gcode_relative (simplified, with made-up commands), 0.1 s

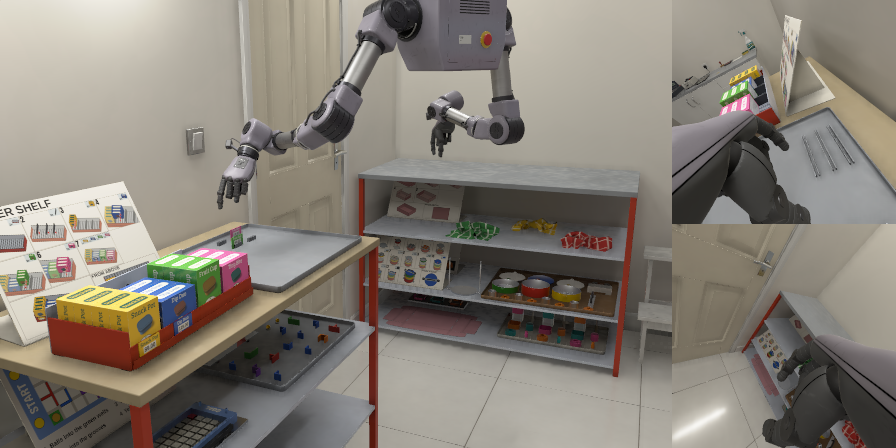R 360 -321 219, 0 0 -100, 87 -50 0, 31, tips 15 15 124, 23 77 125, 5 43 74, -11 40 66, -27 38 59. L 292 606 165, 14 9 -99, 60 -80 2, 48, tips 15 -4 125, 24 -89 126, 5 -44 74, -11 -40 66, -27 -38 59. Base. Camera -1373 1435 558, 78 -57 -25, -59 -81 -1

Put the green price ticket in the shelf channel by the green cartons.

T1 G91 G1 X0.0 Y0.0 Z0.0 A0.0 B0.0 C0.0 S31.0
T2 G91 G1 X0.0 Y0.0 Z0.0 A0.0 B0.0 C0.0 S48.1
M100 (base) 8.9 -12.4 -0.8
